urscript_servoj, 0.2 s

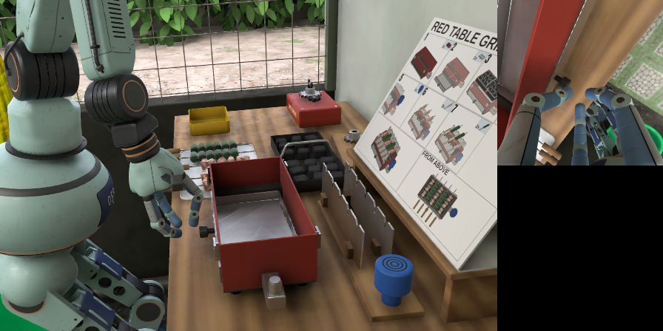R joints 57 21 136 69 24 59, 230 -281 59, 29 1 -96, -96 2 -29, 22, tips 0 -21 147, 15 9 147, -15 9 146. Torso joints 252. Base. Camera 279 -1024 507, 10 90 -42, 99 -13 -5
servoj([0.9942, 0.3614, 2.3780, 1.2102, 0.4104, 1.0323])
rq_move(216)
set_thumb([0.000, -0.021, 0.147])
set_index([0.015, 0.009, 0.147])
set_middle([-0.015, 0.009, 0.146])
set_torso([0.252])
set_base([0.000, 0.000, 0.0000])

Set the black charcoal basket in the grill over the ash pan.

servoj([0.9963, 0.2351, 2.3735, 0.9338, 0.4855, 1.2885])
rq_move(207)
set_thumb([0.000, -0.022, 0.146])
set_index([0.018, 0.011, 0.147])
set_middle([-0.018, 0.010, 0.147])
set_base([0.000, 0.000, -0.0001])
